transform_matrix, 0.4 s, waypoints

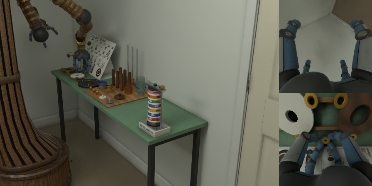R 553 193 21, 0 0 -100, 70 71 0, 26, tips 0 -23 179, 24 0 179, 0 23 179, -23 0 179. L 395 583 245, 39 42 -82, -23 -82 -53, 195, tips 0 110 179, 110 0 179, 0 -110 179, -110 0 179. Base. Camera -583 -2370 951, 51 78 -37, 84 -55 0
right matrix: -0.710 0.704 -0.002 0.553 0.704 0.710 0.000 0.193 0.002 -0.002 -1.000 0.021; gripper: 0.026; thumb: 0.000 -0.023 0.179; index: 0.024 0.000 0.179; middle: 0.000 0.023 0.179; ring: -0.023 0.000 0.179
left matrix: 0.893 -0.229 0.388 0.395 -0.392 -0.818 0.420 0.583 0.221 -0.527 -0.821 0.245; gripper: 0.195; thumb: 0.000 0.110 0.179; index: 0.110 0.000 0.179; middle: 0.000 -0.110 0.179; ring: -0.110 0.000 0.179
base: 0.000 0.000 0.000

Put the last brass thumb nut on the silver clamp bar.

right matrix: -0.709 0.705 0.001 0.553 0.705 0.709 0.003 0.193 0.001 0.002 -1.000 0.020; gripper: 0.009; thumb: 0.000 -0.014 0.175; index: 0.012 0.000 0.173; middle: 0.000 0.011 0.173; ring: -0.013 0.000 0.173
left matrix: 0.897 -0.223 0.383 0.395 -0.383 -0.823 0.419 0.583 0.222 -0.522 -0.824 0.245
